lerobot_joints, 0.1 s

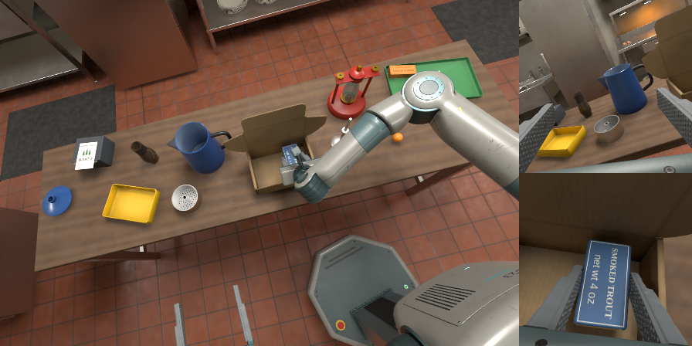R joints 87 -2 -106 99 -130 95 121, 618 93 77, 62 -16 -77, -25 -97 0, 58. L joints -41 22 72 143 101 -48 135, 339 492 269, 98 -18 -7, -20 -94 -26, 128. Torso joints 741. Base. Camera 335 275 911, 33 -6 -94, -46 -88 -11
{"right_j1.pos": 87.3, "right_j2.pos": -2.5, "right_j3.pos": -106.1, "right_j4.pos": 99.1, "right_j5.pos": -130.3, "right_j6.pos": 94.6, "right_j7.pos": 120.7, "right_grip.pos": 45, "left_j1.pos": -41.1, "left_j2.pos": 22.3, "left_j3.pos": 71.5, "left_j4.pos": 142.6, "left_j5.pos": 100.5, "left_j6.pos": -47.7, "left_j7.pos": 134.8, "left_grip.pos": 100, "t1.pos": 740.6, "forward.pos": 0.0, "left.pos": 0.0, "turn_left.pos": 0.0}

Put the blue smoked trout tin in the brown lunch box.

{"right_j1.pos": 84.7, "right_j2.pos": -3.0, "right_j3.pos": -108.7, "right_j4.pos": 97.4, "right_j5.pos": -133.0, "right_j6.pos": 92.7, "right_j7.pos": 121.8, "right_grip.pos": 43, "left_j1.pos": -41.2, "left_j2.pos": 22.5, "left_j3.pos": 71.7, "left_j4.pos": 142.7, "left_j5.pos": 100.6, "left_j6.pos": -47.7, "left_j7.pos": 135.0, "left_grip.pos": 100, "t1.pos": 739.0, "forward.pos": 0.1, "left.pos": 0.1, "turn_left.pos": 0.0}
